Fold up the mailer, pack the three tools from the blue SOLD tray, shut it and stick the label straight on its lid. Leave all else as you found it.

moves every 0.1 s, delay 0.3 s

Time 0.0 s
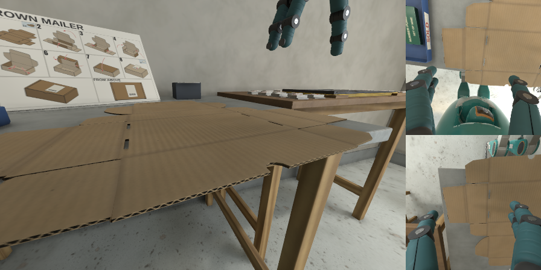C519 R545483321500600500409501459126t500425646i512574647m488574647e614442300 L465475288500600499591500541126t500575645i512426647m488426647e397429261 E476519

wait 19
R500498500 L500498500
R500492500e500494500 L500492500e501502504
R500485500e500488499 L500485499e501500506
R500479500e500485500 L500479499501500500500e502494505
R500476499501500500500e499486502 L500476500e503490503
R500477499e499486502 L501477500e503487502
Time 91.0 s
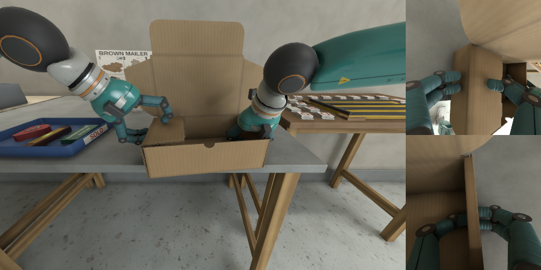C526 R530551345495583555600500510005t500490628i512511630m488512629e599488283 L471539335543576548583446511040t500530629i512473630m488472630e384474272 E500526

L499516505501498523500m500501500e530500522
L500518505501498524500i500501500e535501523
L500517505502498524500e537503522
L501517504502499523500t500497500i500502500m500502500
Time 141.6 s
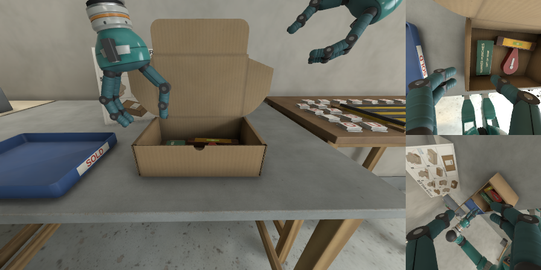C526 R552488347420557518534568435066t500456646i512539647m488539647e620467268 L464528324529596500596471501062t500541645i512461647m488461647e387471275 E500526

R489500503 L497521500
L496521498
R500501500 L497519497
Lt500492501
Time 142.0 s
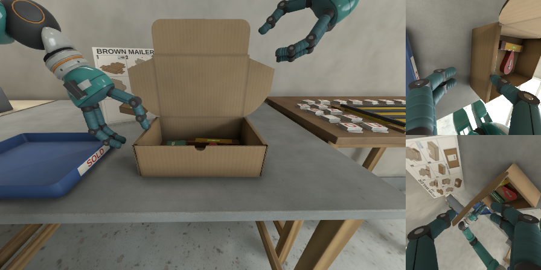C526 R539488351420557518533567434063t500459646i512539646m488539647e615468273 L457538327554584501584446500064t500542645i512461647m488461647e381479267 E500526

L501514497t500487502
Lt500484502
Lt500482502
Lt500480501
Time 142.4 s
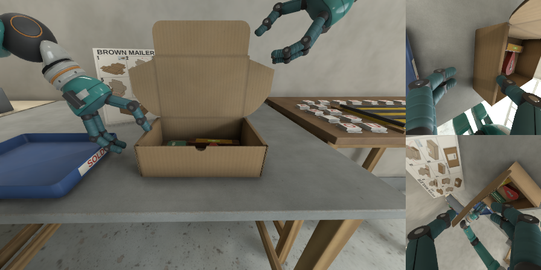C526 R539488350420557518533567434063t500459646i512539646m488539647e615469274 L456540327556583502583444500073t500551644i512461647m488461647e380481266 E500526

R500499503 Lt500479501
Lt500478500
R500499503 Lt500478500
Lt500477499
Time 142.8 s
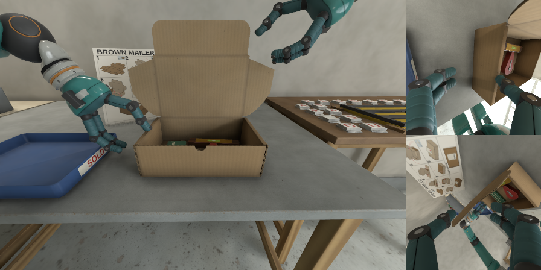C526 R539488351420557518533568434063t500459646i512539646m488539647e615468274 L456539327557582502582443500071t500549645i512461647m488461647e380481266 E500526

Lt500476499
Lt500475498
R493501501 Lt500475498
R483504501 Lt500474498
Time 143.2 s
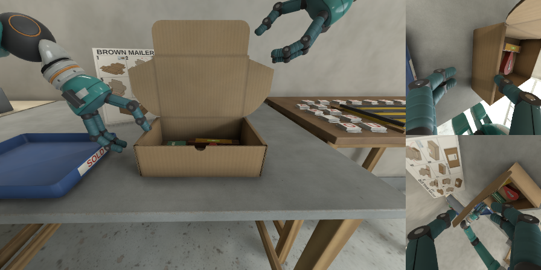C526 R539488351420557518533568434063t500459646i512539646m488539647e615468274 L457539327557582502582443500068t500546646i512461647m488461647e380481266 E500526

R474507501 Lt500474497
R471508501501500500500 Lt500474497
R471508500502499500500e492501507 Lt500474497
R472507499504499501500
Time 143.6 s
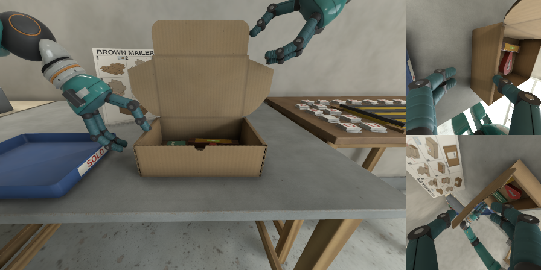C526 R533490351420557518533568434063t500459646i512539646m488539647e613469276 L457538327557582502582443500065t500544646i512461647m488461647e380481266 E500526

R478505497510498502500 Lt500474497
R488503494517496503500
R497500492522495504500
R500500491524494505500 Lt500473496
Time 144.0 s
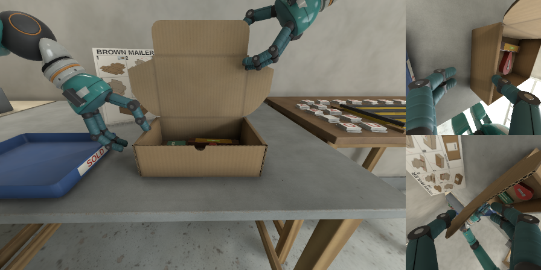C526 R521492350419555521534573440063t500459646i512539646m488539647e610471278 L457538327557582502582443500064t500542646i512461647m488461647e380481267 E500526

R500501490524493503500
R499502489523492501500
R498502488522491499500
R498502486522490496500
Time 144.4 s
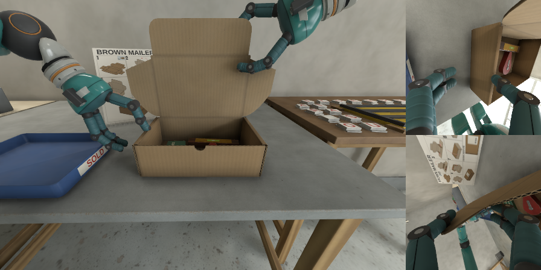C526 R520492345414542530533590471064t500459646i512539646m488539647e616478271 L457538327557582502582443500063t500541645i512461647m488461647e380481267 E500526

R497504486522489494500t500500499 Lt500474496
R497505488522489491500
R496507490521490489500
R496510491521492487500
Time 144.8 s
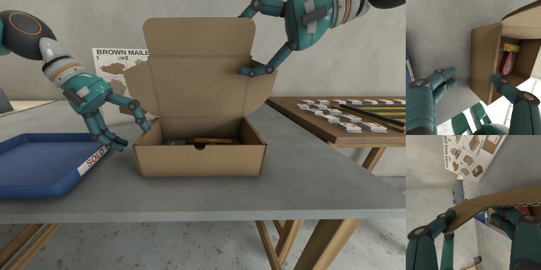C526 R520493339412537530540592505064t500459646i512541646m488539647e619483267 L457538327557582503582443500062t500541645i512461647m488461647e380480267 E500526

R496513492520493486500i500498500
R495516495517494487500 Lt500475497
R495518501511497491500t500501501i500500501
R496520506t500502501i500501501 Lt500476497
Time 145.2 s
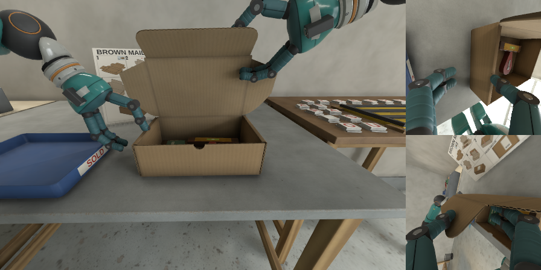C526 R519497334415543531552578536064t500458645i512539646m488539647e621482265 L457538327557582503582443500061t500540645i512461647m488461647e380480267 E500526

R497519511498500498500
R498519514494502499500
R497518515492505499500t500503500i500499500m500499500 Lt500477497
R497516514491506498500t500505500i500496499m500497500
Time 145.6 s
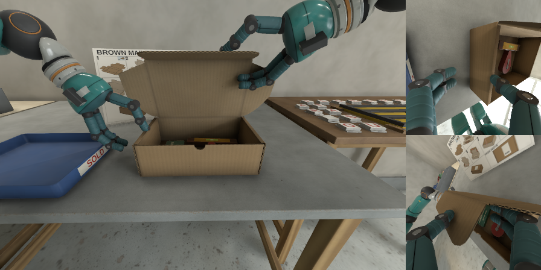C526 R518502335417546533556570543066t500455645i512538647m488539647e620484266 L457538327557582503582443500061t500539645i512461647m488461647e380480267 E500526

R497512512493505498500t500507500i500494499m500495500e494494508
Rt500504500i500502500m500501500e497495505
R498506504
Rt500503500 Lt500478498
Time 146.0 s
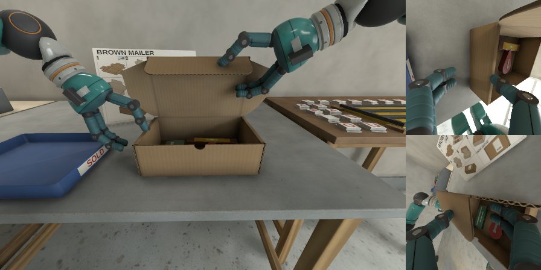C526 R518507340420549534559574533063t500457645i512536646m488537647e617484269 L457538327557582503582443500061t500539645i512461647m488461647e380480267 E500526

Rt500504500
R506501501t500501500i500490500m500491500
R520494499i500488500m500488500
R535487497498500499500t500501500i500488500m500488500
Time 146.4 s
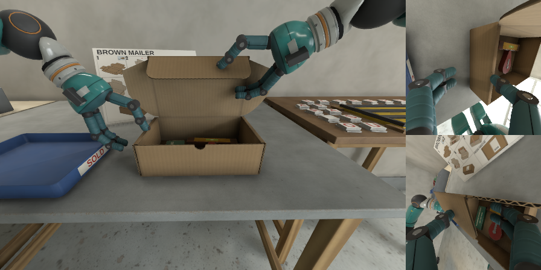C526 R518507340420549534559574533065t500457645i512539647m488539647e617483269 L457538327557582503582443500062t500540646i512461647m488461647e380480267 E500526

R547481496497499499500t500504500i500500499m500500499 Lt500477497
R551486498493499495500t500507500i500501499m500502499
R549496503485499488500t500511499i500499499m500499499
R544506509478499482500i500497499
